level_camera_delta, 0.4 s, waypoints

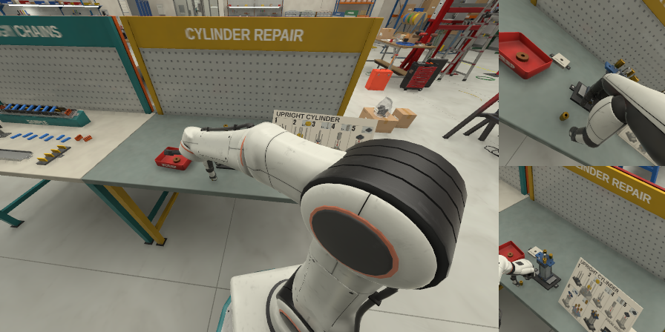R -145 521 528, 2 100 6, 11 -6 99, 39, tips 21 24 176, 21 108 178, 9 62 105, -14 57 94, -30 55 85. Base. Camera 589, 0 69 73, 100 0 0

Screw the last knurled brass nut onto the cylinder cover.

R492515501500500501499t500501500i499499500m500500500r500500500l500500500 B500500500
